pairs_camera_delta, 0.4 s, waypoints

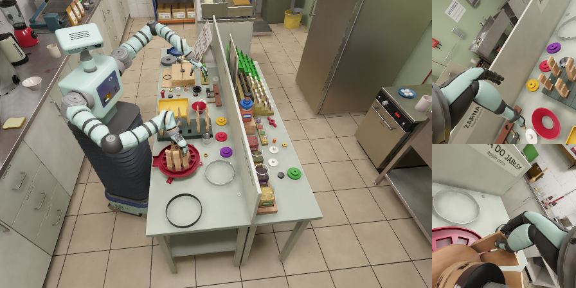R -175 39 1328, -1 68 74, 64 57 -51, 7, tips 13 30 104, 18 49 105, 3 49 105. L -112 -436 1584, -1 67 74, -97 -18 16, 81, tips 13 10 103, 18 -89 104, 3 -90 105. Base. Camera 1221, 0 -67 -74

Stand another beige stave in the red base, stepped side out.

R: position x=+0 y=+1 z=+0 grip=+7 thumb thumb_x=+0 thumb_y=-4 thumb_z=+0 index index_x=+0 index_y=+3 index_z=+0 middle middle_x=+0 middle_y=+3 middle_z=+0 | L: position x=+0 y=+0 z=+0 rotation rx=+0.0 ry=+0.0 rz=+0.0 | base forward=+0 left=+0 turn_left=+0.0
